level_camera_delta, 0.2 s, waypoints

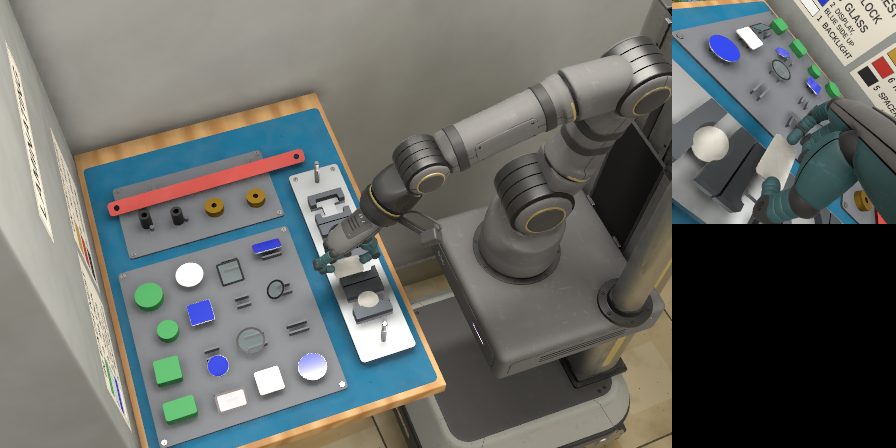R 14 1116 664, -1 100 0, -94 -1 -33, 24, tips 13 14 91, 13 65 91, 5 38 54. Base. Camera 1980, 0 83 55, 100 0 0

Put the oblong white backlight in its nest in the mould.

R511510512500500499485t500503500i501497499m500500500 B500500500
